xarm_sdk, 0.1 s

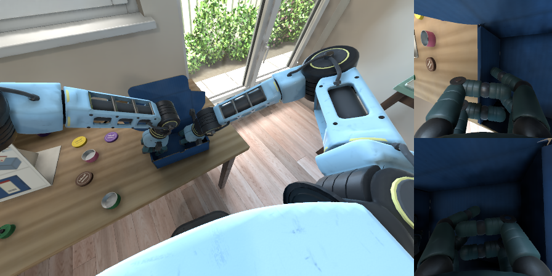R 480 -68 19, 41 30 -86, 6 -95 -31, 0, tips 19 -12 129, 19 -21 85, -19 -21 85, -19 -20 131. L 457 92 54, 16 47 -87, 5 -88 -47, 0, tips 19 20 132, 19 21 84, -19 21 85, -19 26 133. Base. Head -20 55. Camera 118 -27 536, 53 -20 -82, -35 -94 0
right.set_servo_cartesian([479.9, -67.8, 18.7, -160.5, -23.7, -4.7])
right.set_gripper_position(0)
right.move_thumb(19.5, -12.0, 129.3)
right.move_index(18.6, -21.2, 84.8)
right.move_middle(-18.6, -21.4, 84.7)
right.move_ring(-18.6, -19.6, 131.5)
left.set_servo_cartesian([456.7, 91.5, 54.4, -151.4, -9.8, -1.8])
left.set_gripper_position(0)
left.move_thumb(19.3, 20.2, 131.9)
left.move_index(18.6, 21.3, 84.2)
left.move_middle(-18.6, 21.2, 85.0)
left.move_ring(-18.6, 26.0, 132.7)
base.move(0.0, 0.0, 0.0)
head.move(-20.3, 55.3)

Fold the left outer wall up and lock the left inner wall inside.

right.set_servo_cartesian([480.0, -68.3, 7.5, -162.4, -24.0, -3.9])
right.move_thumb(19.0, -12.4, 129.8)
right.move_index(18.6, -21.3, 85.2)
right.move_middle(-18.6, -21.4, 84.4)
right.move_ring(-18.6, -16.5, 131.7)
left.set_servo_cartesian([457.5, 93.6, 44.5, -150.7, -9.7, -1.9])
left.move_thumb(19.1, 15.9, 130.2)
left.move_index(18.6, 20.6, 84.1)
left.move_middle(-18.6, 21.4, 85.3)
left.move_ring(-18.6, 22.7, 132.2)
